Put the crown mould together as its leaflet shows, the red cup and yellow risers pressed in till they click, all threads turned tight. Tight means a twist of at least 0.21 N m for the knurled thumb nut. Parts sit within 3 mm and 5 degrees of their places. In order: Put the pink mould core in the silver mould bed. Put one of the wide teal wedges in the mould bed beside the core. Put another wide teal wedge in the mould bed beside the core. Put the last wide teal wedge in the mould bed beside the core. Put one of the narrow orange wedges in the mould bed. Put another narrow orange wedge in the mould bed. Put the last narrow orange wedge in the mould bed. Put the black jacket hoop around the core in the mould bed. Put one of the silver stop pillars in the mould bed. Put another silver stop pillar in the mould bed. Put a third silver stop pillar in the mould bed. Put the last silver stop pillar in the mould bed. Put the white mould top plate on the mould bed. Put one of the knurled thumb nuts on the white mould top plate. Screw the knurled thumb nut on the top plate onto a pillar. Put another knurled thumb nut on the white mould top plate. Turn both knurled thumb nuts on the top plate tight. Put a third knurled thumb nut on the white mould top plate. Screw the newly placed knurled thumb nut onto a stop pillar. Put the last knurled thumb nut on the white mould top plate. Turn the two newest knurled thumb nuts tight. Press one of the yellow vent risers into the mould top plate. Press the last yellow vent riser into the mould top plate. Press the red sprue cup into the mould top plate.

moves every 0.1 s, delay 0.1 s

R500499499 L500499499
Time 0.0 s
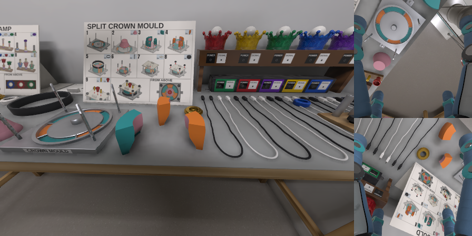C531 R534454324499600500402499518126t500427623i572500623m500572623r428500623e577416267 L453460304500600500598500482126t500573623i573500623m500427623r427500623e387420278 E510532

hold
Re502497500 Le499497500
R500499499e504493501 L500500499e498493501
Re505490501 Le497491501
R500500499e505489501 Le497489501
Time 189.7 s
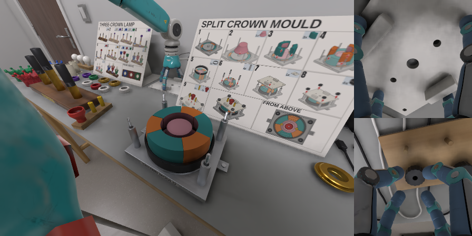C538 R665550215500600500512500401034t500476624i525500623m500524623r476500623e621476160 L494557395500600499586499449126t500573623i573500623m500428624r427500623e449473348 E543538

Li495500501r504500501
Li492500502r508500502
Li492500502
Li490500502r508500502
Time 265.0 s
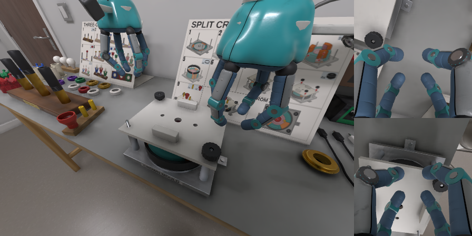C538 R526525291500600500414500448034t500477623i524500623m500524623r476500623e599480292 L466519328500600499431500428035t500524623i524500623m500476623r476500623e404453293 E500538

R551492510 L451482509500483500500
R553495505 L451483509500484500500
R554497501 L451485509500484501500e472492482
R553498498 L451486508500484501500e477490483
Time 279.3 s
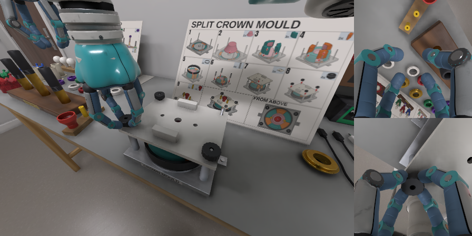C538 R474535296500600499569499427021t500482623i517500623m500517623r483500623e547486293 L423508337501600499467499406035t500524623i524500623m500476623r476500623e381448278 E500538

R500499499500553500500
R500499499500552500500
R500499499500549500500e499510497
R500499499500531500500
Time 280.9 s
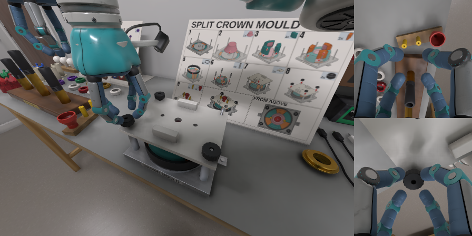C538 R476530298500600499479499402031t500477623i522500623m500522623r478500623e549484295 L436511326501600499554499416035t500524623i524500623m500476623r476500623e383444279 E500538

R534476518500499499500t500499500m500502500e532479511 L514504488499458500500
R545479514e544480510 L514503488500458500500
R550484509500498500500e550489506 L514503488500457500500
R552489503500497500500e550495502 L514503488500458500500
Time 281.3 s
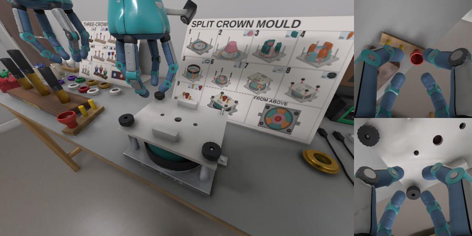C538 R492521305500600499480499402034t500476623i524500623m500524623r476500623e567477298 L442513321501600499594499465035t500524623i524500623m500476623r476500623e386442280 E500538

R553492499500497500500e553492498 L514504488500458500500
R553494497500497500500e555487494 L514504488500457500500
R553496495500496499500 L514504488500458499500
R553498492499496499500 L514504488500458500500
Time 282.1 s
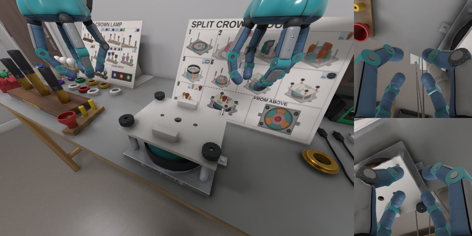C538 R539518302499600499491499400035t500476623i524500623m500524623r476500623e613472285 L454518312501600500560500580035t500524623i524500623m500476623r476500623e393438284 E500538

R551502488500497499500 L514504488500458500500e512495505
R551502487500496500500 L514504488500458500500e513495505
R552502486499496500500 L513504488499458500500e514494504
R552502485500496500500 L514504488500458500500
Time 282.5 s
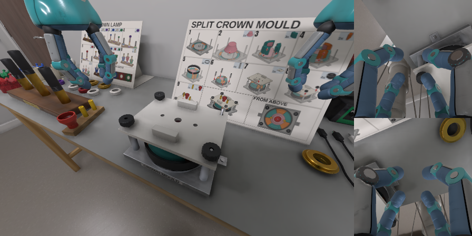C538 R562519297499600499496499400035t500476623i524500623m500524623r476500623e632469268 L460520307500600500501500600035t500524623i524500623m500476623r476500623e399435286 E500538

R551503485500496500500 L514505488500457500500
R551503484500496499500 L514505488499457500500
R550503484500496499500 L514505488499458500500
R550504484500496500500 L516506487500459500500
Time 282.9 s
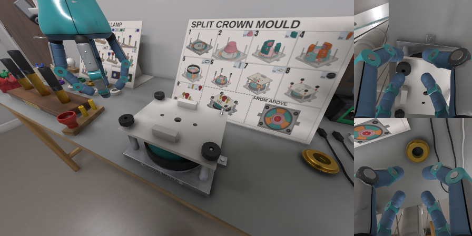C538 R585521290500600500503500400035t500476623i524500623m500524623r476500623e644460244 L466523302500600499441501581035t500524623i524500623m500476623r476500623e406433288 E500538

R551504483500496500500 L517509486500462500500
R551504482500496500500 L515512487500473500500
R550504482499496500500 L511512490500486500500e517501505
R550504482500496500500 L505507495500494500500
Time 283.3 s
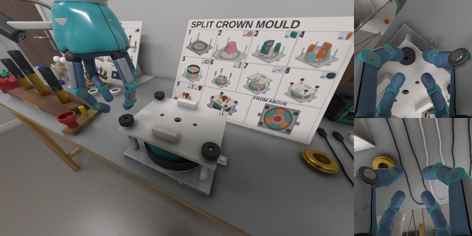C538 R607524283499600500508500400035t500476623i524500623m500524623r476500623e644445223 L473528297500600500411500545035t500524623i524500623m500476623r476500623e415433291 E500538

R549505481500496500500
R549505480500496500500 L500499499
R549505480500496500500
R549505480500496500500
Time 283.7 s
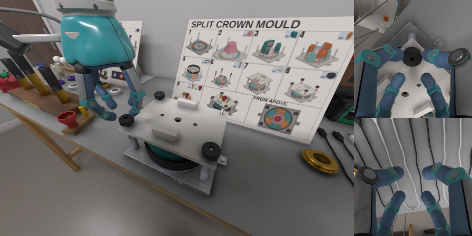C538 R629526275499600500514500401035t500476623i524500623m500524623r476500623e640435213 L474529296500600500409500542035t500524623i524500623m500476623r476500623e416433291 E500538

R549505479500496499500
R548505479500496499500
R548506478500496500500
R548507477500496500500
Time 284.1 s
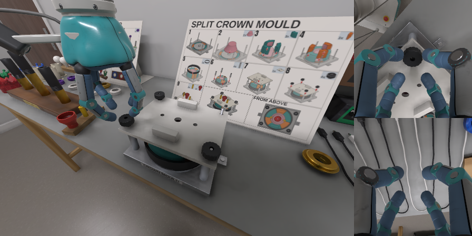C538 R651529266500600500519500402035t500476623i524500623m500524623r476500623e638432209 L474529296500600500409500542035t500524623i524500623m500476623r476500623e416433291 E500538

R548506476500496500500
R546506475500496500500
R546507475500496500500
R545508474500496500500
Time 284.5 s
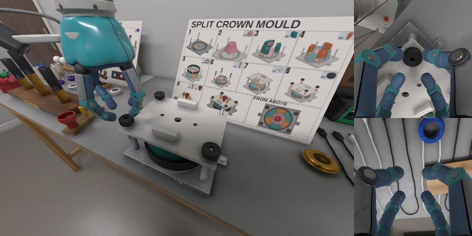C538 R672533256499600500525500403035t500476623i524500623m500524623r476500623e639435210 L474529296500600500409500542035t500524623i524500623m500476623r476500623e416433291 E500538

R545508472500496500500
R544509471500496500500
R542509469500496499500
R540511466500497499500
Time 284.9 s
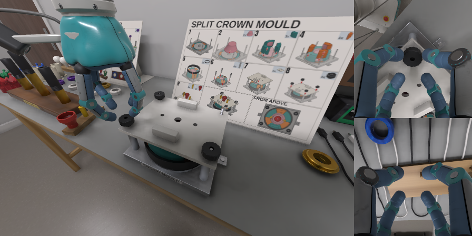C538 R692537244499600500530501405035t500476623i524500623m500524623r476500623e643441213 L474529296500600500409500542035t500524623i524500623m500476623r476500623e416433291 E500538

R536513464500498500500
R529515462
R522516462500499499500
R511514470500499499500
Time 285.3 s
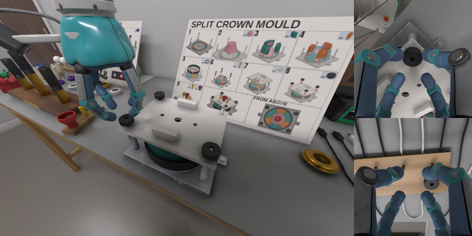C538 R706544228499600500533501405035t500476623i524500623m500524623r476500623e646452218 L474529296500600500409500542035t500524623i524500623m500476623r476500623e416433291 E500538

R502511479
R499506489 L500499500
hold
hold
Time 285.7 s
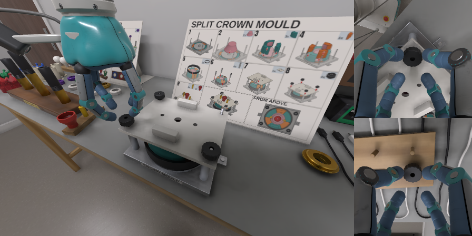C538 R708548220500600500533500406035t500476623i524500623m500524623r476500623e647455218 L474529296500600500409500542035t500524623i524500623m500476623r476500623e416433291 E500538

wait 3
R500499500
R500499501 L500499500
hold
hold
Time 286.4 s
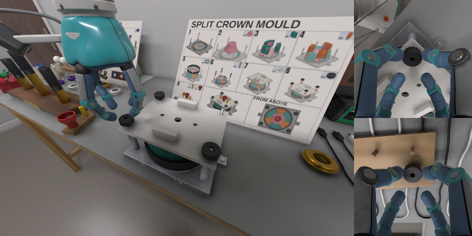C538 R708548220500600500533500406035t500476623i524500623m500524623r476500623e647455218 L474529296500600500409500542035t500524623i524500623m500476623r476500623e416433291 E500538

hold
L500506498
L500512498
L500514498
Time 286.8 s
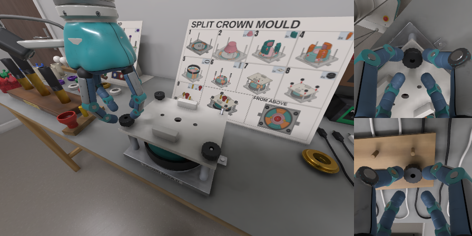C538 R708548220500600500533500406035t500476623i524500623m500524623r476500623e647455218 L474532296500600500409500542035t500524623i524500623m500476623r476500623e417435292 E500538

L500513499
R499499499 L500507500
hold
L500499499
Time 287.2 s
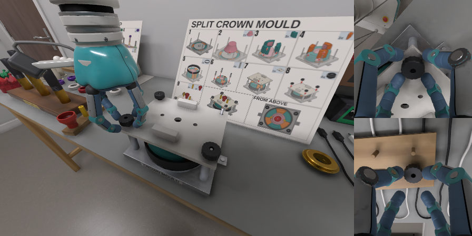C538 R708548220500600500533500406035t500476623i524500623m500524623r476500623e647455218 L474536296500600500409500542035t500524623i524500623m500476623r476500623e418437293 E500538

hold
Lt500497500i496500500m500504500r504500500
Lt500496500i495500500m500505500r505500500
Li495500500m500505500
Lt500496501i495500500m500505500r505500500
Lt500496501i495500500m500505500r505500500
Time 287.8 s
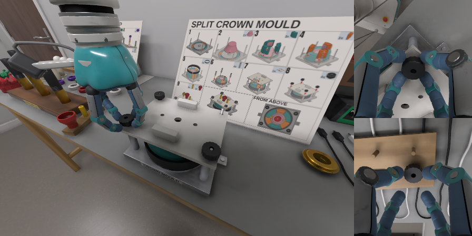C538 R708548220500600500533500406035t500476623i524500623m500524623r476500623e647455218 L474536296500600500409500542027t500521623i520500623m500480623r480500623e418437293 E500538

Lt500496500i495500500m500501500r501500500
Lt500495497i491500496m500510496r509500496
Lt500489493i482500490m500519490r518500490
Lm500519490r519500490
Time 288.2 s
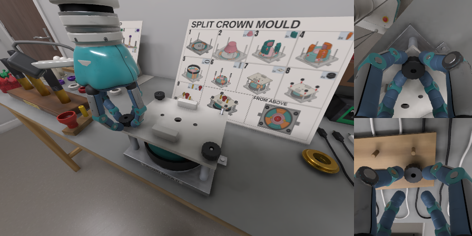C538 R708548220500600500533500406035t500476623i524500623m500524623r476500623e647455218 L474536296500600500409500542023t500519623i518500623m500482623r481500623e418437293 E500538

Lr517500491
Lm500517491
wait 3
R501506500
R502512501
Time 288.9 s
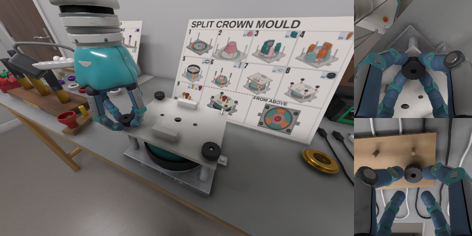C538 R708549220500600500533500406035t500476623i524500623m500524623r476500623e647456219 L474536296500600500409500542022t500518622i517500623m500483623r482500623e418437293 E500538

R502515501
R501513500
R500507499
hold
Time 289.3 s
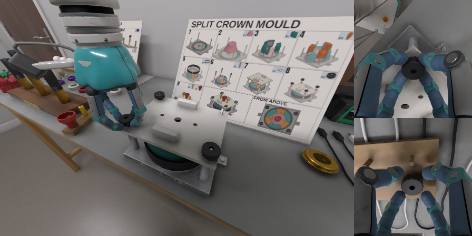C538 R708555221500600500533500406035t500476623i524500623m500524623r476500623e648461220 L474536296500600500409500542022t500518622i517500623m500483623r482500623e418437293 E500538

hold
Rt500504500i497500500m500496500r504500500
Rt500505500i496500500
Rt500505500i496500500m500495500r504500500
Rt500505500i496500500m500495500r505500500
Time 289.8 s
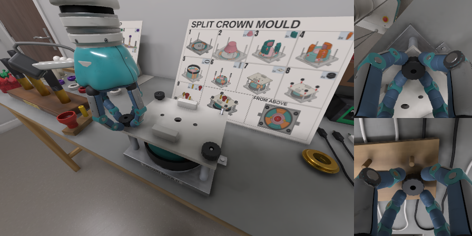C538 R708555221500600500533500406027t500480623i521500623m500521623r479500623e648461220 L474536296500600500409500542022t500518622i517500623m500483623r482500623e418438293 E500538

Rt500505500i496500500m500495500r505500500
Rt500501500i496500500m500499500r505500500
Rt500501499i499500500m500498499r502500499
Rt500508497i490500496m500488495r511500495
Rt500514493i482500490m500479489r519500489
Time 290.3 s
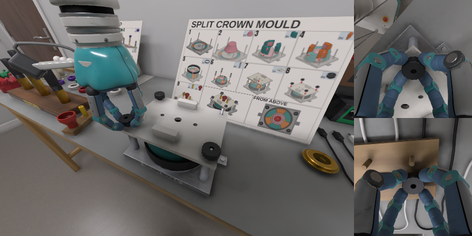C538 R708555221500600500533500406024t500482623i519500623m500519623r482500623e648461220 L474536296500600500409500542022t500518622i517500623m500483623r482500623e418438293 E500538

Rt500518490i476500485m500474485r525500485
Ri477500487m500475486r524500486
Ri478500487m500476486
Rt500514493i482500490m500479489r520500489
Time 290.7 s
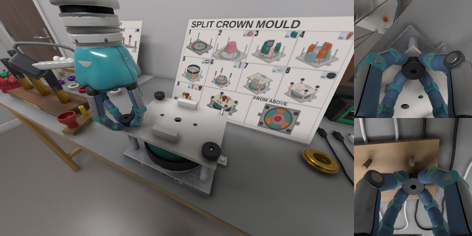C538 R708555221500600500533500406021t500483623i517500622m500518623r482500623e648461220 L474536296500600500409500542022t500518622i517500623m500483623r482500623e418438293 E500538

Rt500511494i485500492m500482491r517500491
R500498500
R500489501
R499478503500499500500
R497466507500496500500
R494457512500493500500
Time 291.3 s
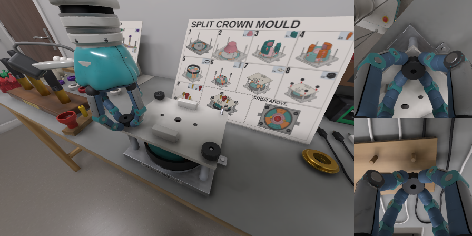C538 R708546222500600500536500407022t500483623i518500622m500518623r482500623e647454218 L474536296500600500409500542022t500518622i517500623m500483623r482500623e418438293 E500538

R487455516500489501500
R480457520500484501500
R473462523500479500500e485467477
R467468524500476500500e484471477
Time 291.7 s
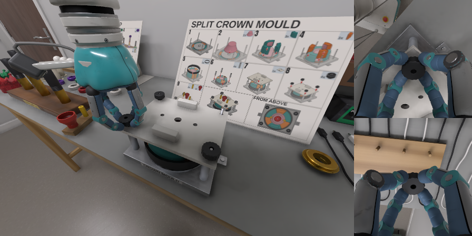C538 R700528231500600500557500418022t500483623i518500622m500518623r482500623e641438209 L474536296500600500409500542022t500518622i517500623m500483623r482500623e418438293 E500538

R463474525500473501500
R460480526499471501500
R457485527500471501500
R456487526500471501500
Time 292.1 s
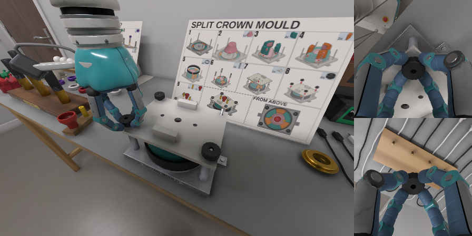C538 R682519243500600499586500448022t500483623i518500622m500518623r482500623e634428203 L474536296500600500409500542022t500518622i517500623m500483623r482500623e418438293 E500538

R455490526500471501500
R455493525500472501500
R455494525500471501500
R454495525500471501500
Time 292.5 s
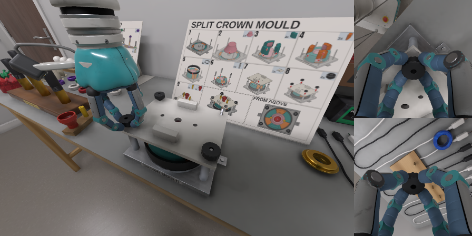C538 R662516254500600499600500491022t500483623i518500622m500518623r482500623e631425201 L474536296500600500409500542022t500518622i517500623m500483623r482500623e418438293 E500538

R454497524500472501500
R454498524500471501500
R454499524500471501500
R453500524500471501500
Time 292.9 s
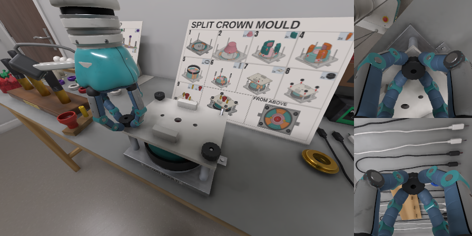C538 R641515265500600498594501535022t500483623i518500622m500518623r482500623e632426203 L474536296500600500409500542022t500518622i517500623m500483623r482500623e418438293 E500538

R453500523500472500500
R454500523500472500500 Lt500490496m499517491
R454501522500471501500
R453502522500471501500 Lm499517491
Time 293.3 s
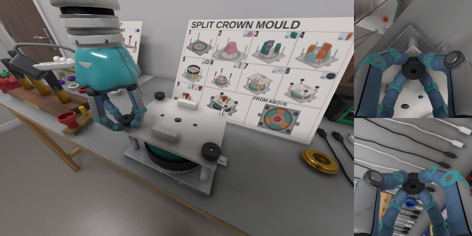C538 R621516275501600498570501572022t500483623i518500622m500518623r482500623e639433212 L474536296500600500409500542022t500518622i517500623m500483623r482500623e418438293 E500538

R453502522500472501500 Lm499517491
R453502522500472501500 Lm499517491
R453503522501471501500 Lm499517491
R452503521501471501500e501543554 Lm499517491
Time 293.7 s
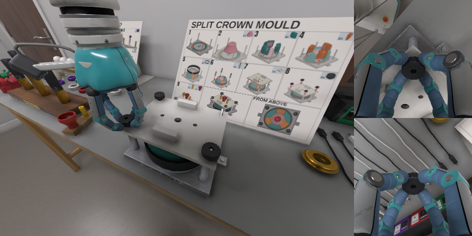C538 R600517285500600499532501595022t500483623i518500622m500518623r482500623e645451231 L474536296500600500409500542022t500518623i517500623m500483623r482500623e418438293 E500538

R452503521500472500500e493539558 Lm499517491r516501492
R452504521500471500500e485536559 Lm499517491
R452504520500471501500e479531556 Lm499517491
R452504519500472501500e472526553 Lm499517491r516501492
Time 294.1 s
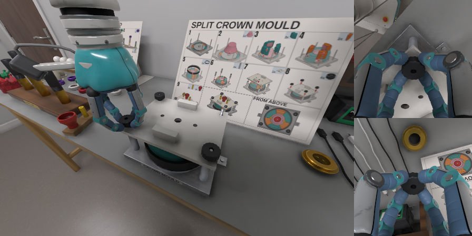C538 R578519294501600499489501599022t500483623i518500622m500518623r482500623e639467256 L474536296500600500409500542022t500518623i517500623m500483623r482500623e418438293 E500538

R451505518500471500500 Lt500489495i482501490m499518490r517501492
R451505518501471500500 Lt500490495i483501491m498517491r516501492
R451505517501473501500 Li483501491m498517491r516501492
R451506516500475501500 Lt500488494i481501489m498519489r518501490
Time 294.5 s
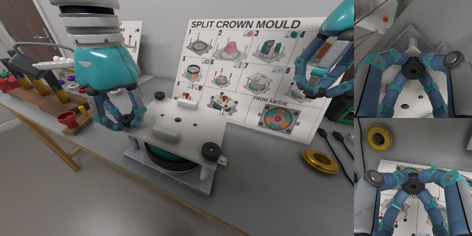C538 R557522303501600500448501585022t500483623i518500622m500518623r482500623e624476276 L474536296500600500409500542022t500518623i517500623m500483623r482500623e418437293 E500538

R450507515500478500500 Lt500490495i483501491m498517491r516501492
R451508512500483500500 Li483501491m498517491r516501492
R453510508501488501500 Lt500489494i481501489m498519489r518501491
R457513504501492501500 Lt500487493i479501487m498522487r521501489
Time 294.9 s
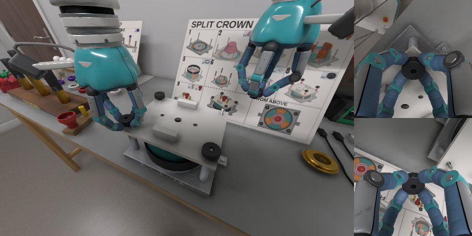C538 R535526308501600500427501568022t500483623i518500622m500518623r482500623e605480289 L474536296500600500409500542022t500518622i517500623m500483623r482500623e418438293 E500538

R469513498500496501500 Lt500485493i477501486m498524486r523501488
R482511494500498500500 Lt500488494i480501489m498520489r519501490
R492506495 Lt500486493i478501487m498522487r521501488
Lt500488494i480501489m498520489r519501490
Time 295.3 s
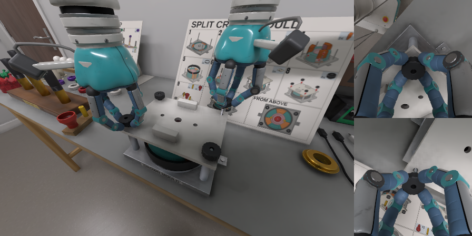C538 R526531307501600500424501565022t500483623i518500622m500518623r482500623e596483292 L474536296500600500409500542022t500518622i517500623m500483623r482500623e418438293 E500538

R500499499 Lt500490495i483501491m498517491r516501492
Lm498518491r517501492
Li483501491m498517491r516501492
Li483501491m498517491r516501492
Li483501491m498517491r516501492
R500498498 Li483501491m498517491r516501492
Li483501491m498517491r516501492
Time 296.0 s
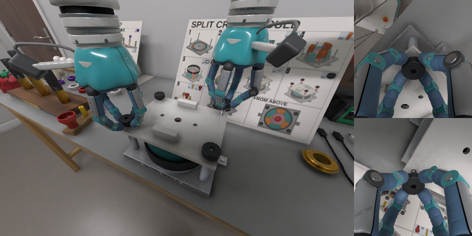C538 R525531307500600500424501565022t500483623i518500622m500518623r482500623e596484292 L474536296500600500409500542022t500518622i517500623m500483623r482500623e418438293 E500538

Li483501491m498517491r516501492
Li483501491m498517491r516501492
Li483501491m498517491r516501492
R500499500 Li483501491m498517491r516501492
R500500500 Li483501491m498517491r516501492
R500501500 Li483501491m498517491r516501492
R500502500 Li483501491m498517491r516501492
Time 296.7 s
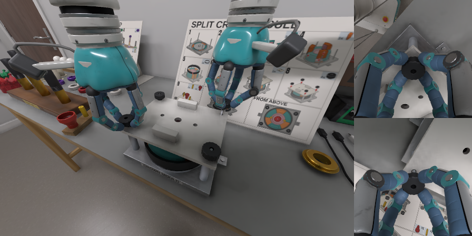C538 R526532307500600500424501565022t500483623i518500622m500518623r482500623e596484292 L474536296500600500409500542022t500518622i517500623m500483623r482500623e418438293 E500538

R500503499 Li483501491m498517491r516501492
R500505499t500513494i482500491m500480489r519500490 Li483501491m498517491r516501492
R500505499t500515493i480500490m500478488r521500489 Li483501491m498517491r516501492
R500502500t500513494i482500491m500480489r519500490 Li483501491m498517491r516501492
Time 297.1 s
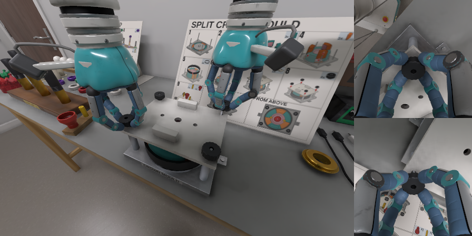C538 R525533307500600499424501565022t500483623i518500622m500518623r483500623e596485292 L474536296500600500409500542022t500518622i517500623m500483623r482500623e418438293 E500538

Rt500511495i485500493m500482491r516500492 Li483501491m498517491r516501492
Rt500512494i483500492m500481490r517500491 Li483501491m498517491r516501492
Rt500514493i481500490m500479489r520500490 Li483501491m498517491r516501492
R500500499t500517491i478500487m500476486r523500487 Li483501491m498517491r516501492
R500502499 L500499500i483501491m498517491r516501492
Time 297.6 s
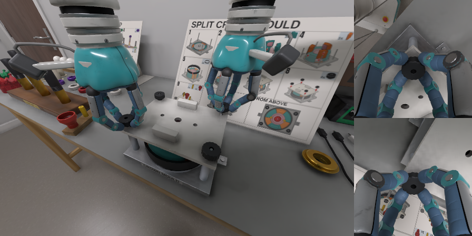C538 R525534307500600500424501565021t500483623i518500622m500518623r483500623e596485292 L474536296500600500409500542022t500518622i517500623m500483623r482500623e418438293 E500538

R500503498t500514493i481499490m500479489r520499490 L500499500500513500500i483501491m498517491r516501492
R500502499r520499489 L500499500500534500500i483501491m498517491r516501492
R500502499500512500500t500516492i479499489m500477487r522499488 L500499500500549500500i483501491m498517491r516501492
R500502499500533500500t500516491i478499488m500476486r523499487 L500499500500554500500i483501491m498517491r516501492
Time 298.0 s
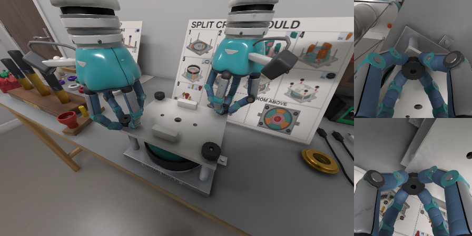C538 R525535307500600500429500570021t500483623i517500622m500518623r483500623e596486292 L474536296500600499436500577022t500518622i517500623m500483623r482500623e417439294 E500538

R500502499500547500500 L500499500500554500500i483501491m498517491r516501492e497503501
R500502499500552500500 L500499500500554499500i483501491m498517491r516501492
R500501499500553501500 L500499500500555499500i483501491m498517491r516501492
R500501500500553500500 L500499500501555500500i483501491m498517491r516501492
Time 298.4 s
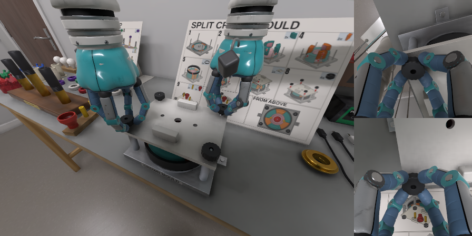C538 R525535307500600500495500600021t500483623i517500622m500518623r483500623e596489291 L474537296500600499513501599022t500518622i517500623m500483623r482500623e415442294 E500538

R500502500500553500500 L500499500501554500500i483501491m498517491r516501492e500502500
R501501499501553500500e501500500 L500499500500554500500i483501491m498517491r516501492
R501501499501553500500 L500499500500554500500i483501491m498517491r516501492
R501502500500553500500 L500499499500555500500i483501491m498517491r516501492
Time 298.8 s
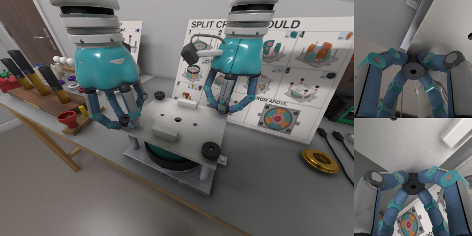C538 R525535307500600500567500574021t500483623i517500622m500518623r483500623e596490291 L474536296500600499581500558022t500518622i517500623m500483623r482500623e414443294 E500538

R501501499500553500500e501499500 L501499499500555500500i484501491m498517491r516501492
R501501499500553500500 L501499499500555500500i484501491m498517491r516501492
R501501499500553500500 L500498499500555499500t500488494i481501490m498519490r518501491e498502500
R501501499500553500500e500506498 L500498499500555499500t500490495i484501492m498517491r516501492
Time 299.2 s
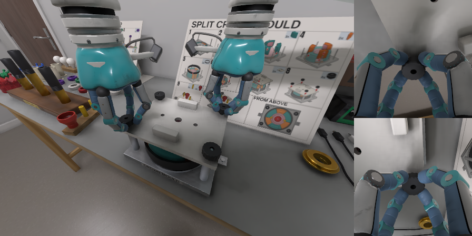C538 R525535307500600499600500504021t500483623i517500622m500518623r483500623e596491291 L474536296500600499598500479022t500518622i517500622m500483623r482500623e413444294 E500538

R501501499501553500500e501495501 L500499499501554500500i483501491m498517491r516501492
R501501499501553500500 L500499499501554500500i483501491m498517491r516501492
R501501499500553500500 L500498499500555500500i484501491m498517491r516501492
R501501499500553500500e500503499 L500498499500555500500t500489495i482501491m498518491r517501492
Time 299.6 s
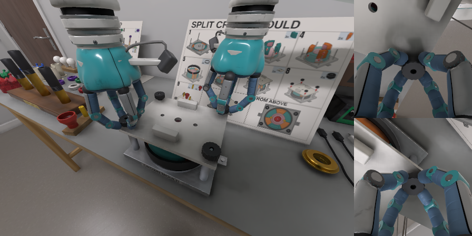C538 R525535307500600500573500432021t500483623i517500622m500518623r483500623e596491291 L474536296500600499551500414022t500518622i517500622m500483623r482500623e412446295 E500538

R501501499500553500500e501495501 L500499499500554500500t500490495i483501491m498517491r516501492
R501501499500553500500 L500498499500554500500i483501491m498517491r516501492
R501501499500553500500 L500498499500555500500i483501491m498517491r516501492e499501500
R500501498500553500500e500500500 L500499499500555499500t500489495i482501491m498518491r517501492
